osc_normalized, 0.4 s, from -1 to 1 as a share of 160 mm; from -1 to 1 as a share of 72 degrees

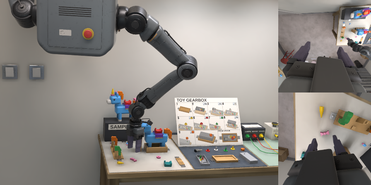R 189 -268 74, 0 0 -100, 76 65 0, 54. L 320 108 591, 0 0 -100, 0 -100 0, 94. Base. Camera -1589 -297 838, 97 1 -25, 3 -100 6

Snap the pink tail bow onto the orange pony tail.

[0.000, 0.001, -0.103, -0.003, -0.002, 0.011, -0.16, 0.000, 0.000, 0.000, 0.000, 0.000, 0.000, -1.00, 0.000, 0.000, 0.000]
